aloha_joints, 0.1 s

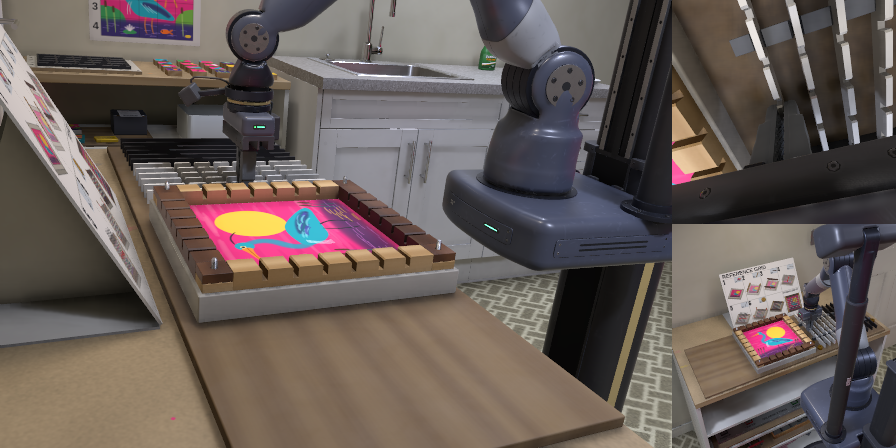R joints 8 45 87 0 48 -12, 521 -67 37, 0 0 -100, 6 -100 0, 4. Torso joints 534. Base. Camera 740 858 329, -35 -87 -34, -94 34 9
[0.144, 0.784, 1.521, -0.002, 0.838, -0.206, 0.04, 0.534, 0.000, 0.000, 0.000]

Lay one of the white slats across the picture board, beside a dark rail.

[0.145, 0.758, 1.519, -0.002, 0.865, -0.206, 0.00, 0.534, 0.000, 0.000, 0.000]
